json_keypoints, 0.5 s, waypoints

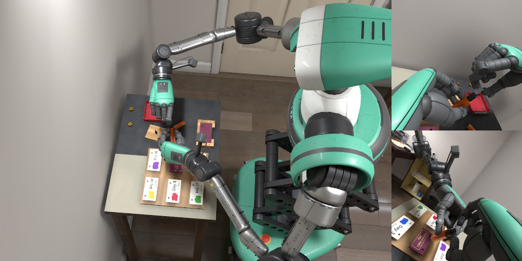R 508 -24 850, -11 46 -88, -12 87 47, 11, tips 18 28 106, 18 66 108, 6 44 74, -9 39 64, -21 39 59. L 498 1 820, 15 -87 -46, -98 -17 0, 10, tips 16 -32 126, 24 -58 126, 5 -56 126, -10 -43 57, -21 -39 54. Base. Camera 381 687 1988, 3 -52 -85, -99 -11 4
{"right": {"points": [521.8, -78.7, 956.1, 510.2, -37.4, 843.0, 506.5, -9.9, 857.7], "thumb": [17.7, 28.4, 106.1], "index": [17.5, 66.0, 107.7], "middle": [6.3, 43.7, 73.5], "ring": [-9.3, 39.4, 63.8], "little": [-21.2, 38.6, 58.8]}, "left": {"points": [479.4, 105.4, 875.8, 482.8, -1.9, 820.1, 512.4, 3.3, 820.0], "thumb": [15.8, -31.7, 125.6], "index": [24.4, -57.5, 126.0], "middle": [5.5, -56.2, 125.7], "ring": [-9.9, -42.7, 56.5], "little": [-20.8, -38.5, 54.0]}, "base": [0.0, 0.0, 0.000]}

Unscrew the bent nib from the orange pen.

{"right": {"points": [520.7, -82.1, 954.6, 498.7, -39.1, 843.6, 516.8, -15.6, 853.6], "thumb": [17.6, 28.5, 106.1], "index": [17.7, 66.6, 107.0], "middle": [6.3, 43.9, 73.8], "ring": [-10.0, 40.3, 65.8], "little": [-21.0, 38.6, 59.2]}, "left": {"points": [479.2, 105.3, 876.0, 487.6, -1.1, 820.4, 507.3, 2.3, 820.3], "thumb": [17.1, -55.7, 117.4], "index": [21.3, -46.7, 122.0], "middle": [5.0, -44.3, 119.0], "ring": [-10.1, -42.1, 56.5], "little": [-20.5, -39.2, 54.1]}, "base": [0.0, -0.1, 0.000]}
